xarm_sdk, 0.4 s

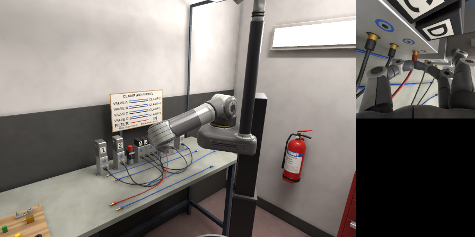R 500 -245 84, 25 -77 -59, -23 -64 74, 0, tips 0 -15 158, 30 95 177, 0 3 160, -30 95 176. Base. Camera -35 1106 720, 29 -92 -27, -95 -30 2
arm.set_servo_cartesian([499.9, -244.9, 83.7, 128.5, -19.6, 3.0])
arm.set_gripper_position(0)
arm.move_thumb(0.0, -14.8, 158.1)
arm.move_index(30.3, 94.6, 176.6)
arm.move_middle(0.0, 3.4, 159.9)
arm.move_ring(-30.3, 94.8, 175.9)
base.move(0.0, 0.0, 0.0)

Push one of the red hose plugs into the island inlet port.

arm.set_servo_cartesian([498.7, -243.7, 82.6, 128.1, -19.8, 3.1])
arm.move_thumb(0.0, 8.4, 142.1)
arm.move_index(30.3, 94.5, 176.7)
arm.move_middle(0.0, -28.2, 131.9)
arm.move_ring(-30.3, 94.5, 176.0)
base.move(0.1, 0.0, 0.0)
